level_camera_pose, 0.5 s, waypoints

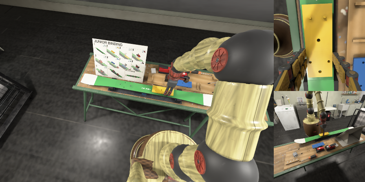R 225 778 411, 0 100 0, 20 0 98, 57. Base. Camera 874, 0 89 46, 100 0 0
R556695353500600500520500598057 B500500500

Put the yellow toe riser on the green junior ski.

R556698353500600500520500598048
